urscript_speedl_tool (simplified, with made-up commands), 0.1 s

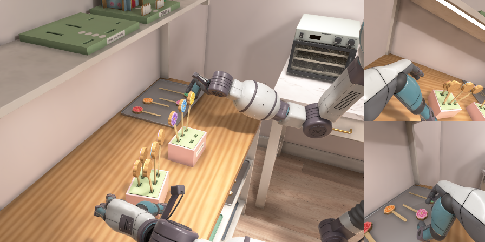R 43 718 1362, -58 79 22, 16 -15 98, 37, tips 23 18 142, 23 97 144, 8 54 93. L -92 625 604, 11 57 81, 99 0 -13, 119, tips 21 14 152, 30 -130 154, 6 -130 154. Base. Camera 786, 2 53 85, 100 -3 0

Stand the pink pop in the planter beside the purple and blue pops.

right: speedl(in_tool([0.030, 0.026, 0.081, 0.19, -0.06, 0.41]), a=5)
right: rq_move(175)
right: set_thumb([0.000, 0.000, 0.000])
right: set_index([0.000, 0.000, 0.000])
right: set_middle([0.000, 0.000, 0.000])
left: speedl(in_tool([0.000, 0.000, 0.000, 0.00, 0.00, 0.00]), a=5)
left: rq_move(0)
left: set_thumb([0.000, 0.000, 0.000])
left: set_index([0.000, 0.000, 0.000])
left: set_middle([0.000, 0.000, 0.000])
set_base([0.000, 0.000, 0.00])
